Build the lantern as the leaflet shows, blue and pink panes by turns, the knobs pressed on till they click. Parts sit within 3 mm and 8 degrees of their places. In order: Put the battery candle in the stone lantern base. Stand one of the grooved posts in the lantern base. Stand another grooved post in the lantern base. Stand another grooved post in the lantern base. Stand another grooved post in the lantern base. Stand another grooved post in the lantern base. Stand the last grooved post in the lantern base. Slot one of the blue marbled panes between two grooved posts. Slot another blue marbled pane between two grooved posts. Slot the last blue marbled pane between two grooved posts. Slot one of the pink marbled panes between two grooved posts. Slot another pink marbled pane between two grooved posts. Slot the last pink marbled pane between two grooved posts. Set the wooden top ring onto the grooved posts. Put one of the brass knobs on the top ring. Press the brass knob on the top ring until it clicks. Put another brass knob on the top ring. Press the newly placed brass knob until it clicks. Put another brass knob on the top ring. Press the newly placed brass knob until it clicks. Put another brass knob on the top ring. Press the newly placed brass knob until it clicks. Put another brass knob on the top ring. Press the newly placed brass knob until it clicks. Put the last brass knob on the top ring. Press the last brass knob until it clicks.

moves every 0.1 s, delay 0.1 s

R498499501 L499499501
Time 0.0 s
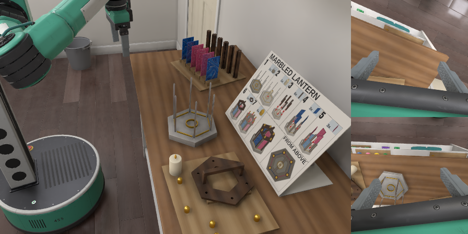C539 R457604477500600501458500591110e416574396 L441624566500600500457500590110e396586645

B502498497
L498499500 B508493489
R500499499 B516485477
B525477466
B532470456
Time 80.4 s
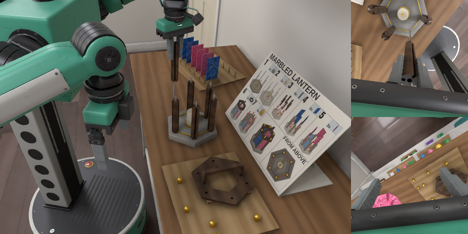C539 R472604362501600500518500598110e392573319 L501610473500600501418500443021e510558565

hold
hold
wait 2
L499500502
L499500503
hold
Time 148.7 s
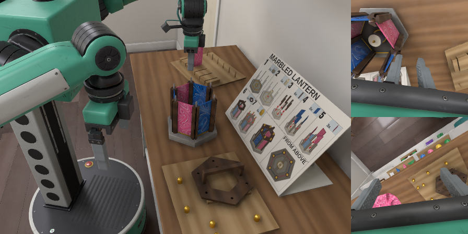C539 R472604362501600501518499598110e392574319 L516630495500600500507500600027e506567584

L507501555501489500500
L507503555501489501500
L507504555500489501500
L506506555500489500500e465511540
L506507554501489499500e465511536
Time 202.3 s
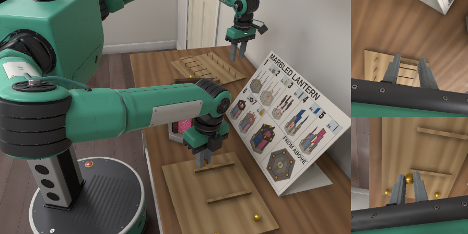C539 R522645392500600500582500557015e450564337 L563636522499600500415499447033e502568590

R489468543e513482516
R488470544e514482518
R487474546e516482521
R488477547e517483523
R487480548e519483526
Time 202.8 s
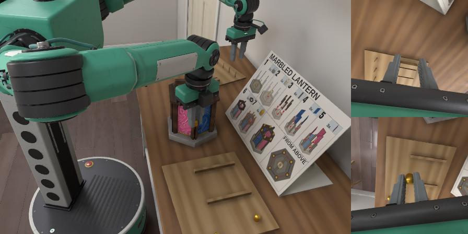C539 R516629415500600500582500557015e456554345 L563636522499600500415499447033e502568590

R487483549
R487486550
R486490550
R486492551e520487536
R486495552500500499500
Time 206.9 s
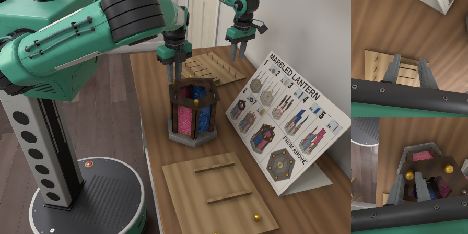C539 R501632474500600500582500557021e481545388 L563636522499600500415499447033e502568590

R499499499500500500487
hold
hold
hold
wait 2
R498500499
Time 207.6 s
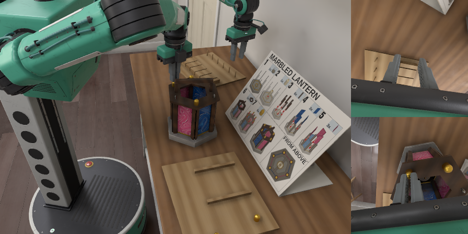C539 R501632474500600500582500557006e481545388 L563636522499600500415499447033e502568590

R498504499
R499508499
R499510499
R499512499
hold
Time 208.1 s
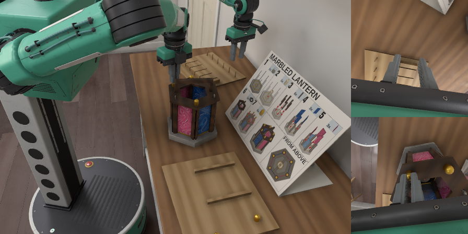C539 R501633474500600500583500557006e482546388 L563636522499600500415499447033e502568590

R499511499500500500514
hold
R499509499
hold
hold
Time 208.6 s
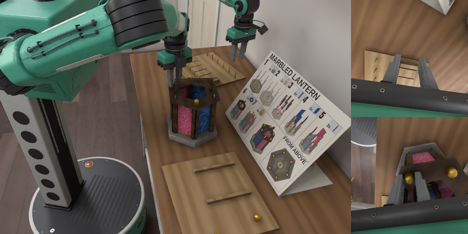C539 R501637474500600500583500556020e482547389 L563637522498600500415499447033e502568590

hold
R499499499500500500480
hold
hold
hold
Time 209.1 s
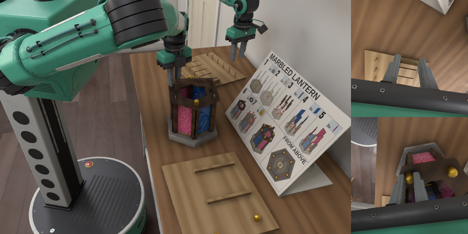C539 R501636474500600500583500556015e482547389 L563636522499600500415499447033e502568590

hold
R499498499
R499497499
R499496499
hold
hold
R499496499500500500510
R499496499500500500509
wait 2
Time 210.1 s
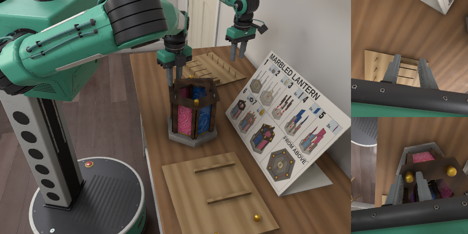C539 R501635473500600500583500556024e482546388 L563636522499600500415499447033e502568590

R499495500
R499486500
R499473499e492488496
R499460498e488483494
R501461487500500500505e486486484
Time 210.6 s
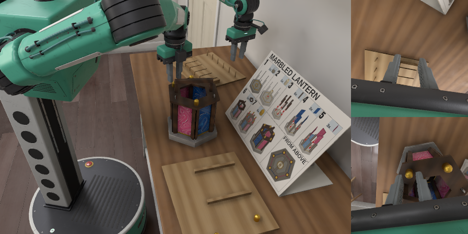C539 R501628474500600500583500557024e479541387 L563636522499600500415499447033e502568590

R505477466e485497469
R509493450e483506457
R512502444e483512456
R514506445e483514459
R516509448500500500500e484515463
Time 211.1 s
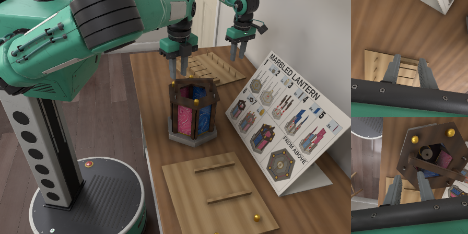C539 R506620453500600501582500557029e469544367 L563636522499600500415499448033e502568590

R518512450e486517467
R520514451e488518472
R521518451e490519476
R523519453e492519480
R525521456e495520484
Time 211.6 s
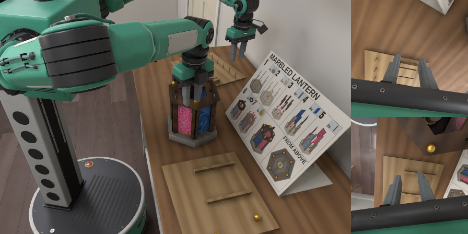C539 R517628427500600501582500557029e462553352 L563636522499600500415499447033e502567590

R526523458e498520488
R527525459
R528526461
R529527462
R529527462
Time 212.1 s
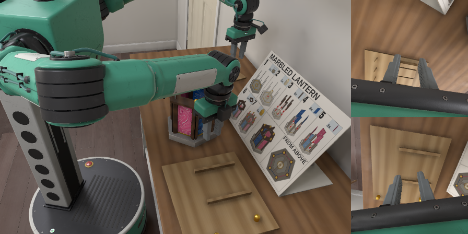C539 R532641405500600501582500557029e462563346 L563636522499600500415499447033e502568590

R529527461
R528526462e510520503
R529526462e512519506
R529526462
R528526463
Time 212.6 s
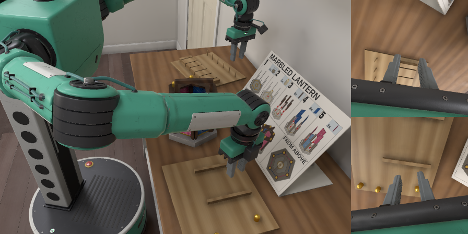C539 R548656384500600501583500556029e467574347 L563636522499600500415499447033e502567590

R527524466
R523520471
R516514480
R509507489
R503502497
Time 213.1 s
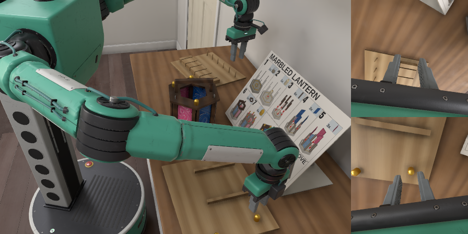C539 R560667368500600501583500556029e472584351 L563636522499600500415499447033e502567591

R500499500
hold
hold
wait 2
R500498502
hold
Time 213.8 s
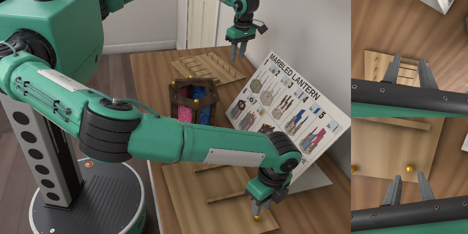C539 R561667368500600500583500556029e472584351 L563636522499600500415499447033e502567590

hold
hold
R498506500
R498514500
R498522500
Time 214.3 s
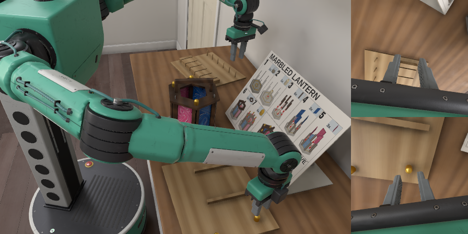C539 R561670368500600500583500556029e473585352 L563636522499600500415499447033e502568590

R498523500
R498518500
R499511500
R499505500
hold
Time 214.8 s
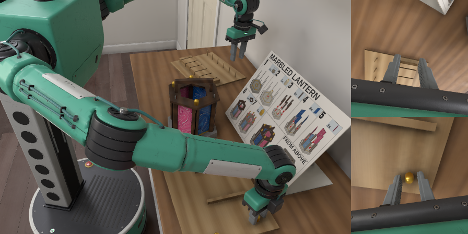C539 R561678368500600500583500556029e474590353 L563636522499600500415499448033e502567590

hold
R499499501500499500471
hold
hold
hold
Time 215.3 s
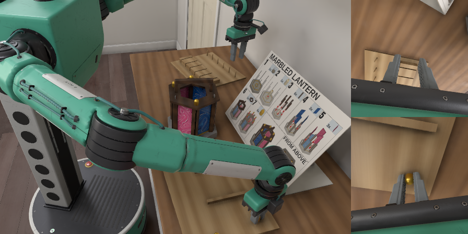C539 R561679368500600500582500557015e474590353 L563636522499600500415499447033e502567590

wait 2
R499489500
R498479502e501489501
R491469511e495480496
R484464521e493475494
R479462529
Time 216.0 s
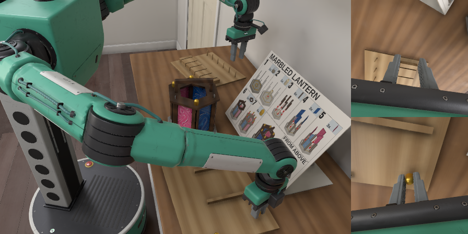C539 R558670371501600500582499557015e471582350 L563636522499600500415499447033e502568591

R477462534
R476463536
R476463536
R475464536
R475465537
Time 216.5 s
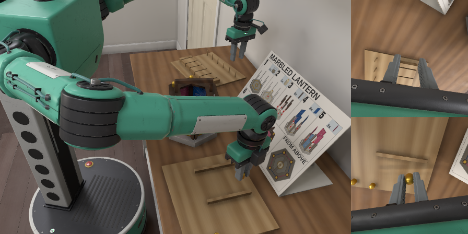C539 R548652387501600500582499557015e466571348 L563636522499600500415499447033e502568590

R474467539e497479505
R473470541e499479507
R472474542e500481508
R471476542
R470480543
